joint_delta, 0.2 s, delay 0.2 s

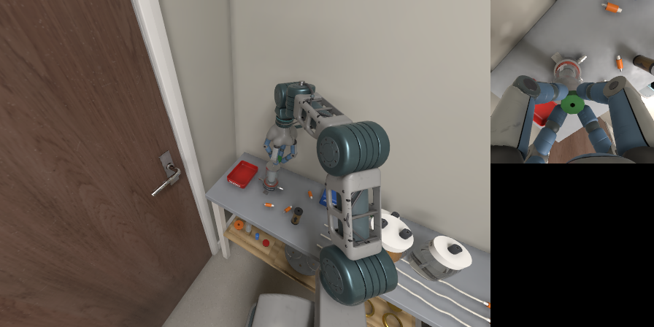R joints -3 -30 27 75 0 78 -138, 592 249 189, -1 -1 -100, -99 15 0, 25, tips 0 -21 156, 21 0 157, 0 23 157, -23 0 157. Torso joints 548. Base. Camera 17 190 722, 67 23 -71, 33 -95 0

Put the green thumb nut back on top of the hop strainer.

R504484525487486483373485t500513494i477500488m500479489r522500488 B500500500
